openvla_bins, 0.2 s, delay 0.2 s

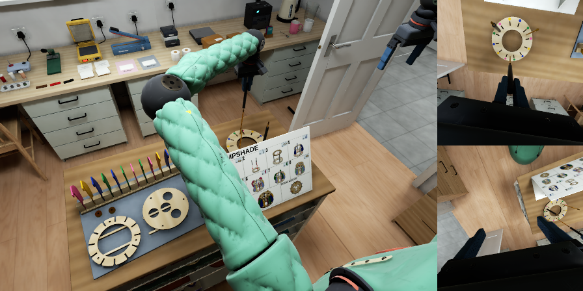R 585 -272 830, -3 65 76, -95 21 -23, 110. L 120 -250 1095, -3 65 76, -95 22 -22, 12. Base. Camera 970, 3 -65 -76

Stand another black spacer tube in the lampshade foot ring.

128 128 128 128 128 128 255 129 132 132 128 128 128 21 128 128 128
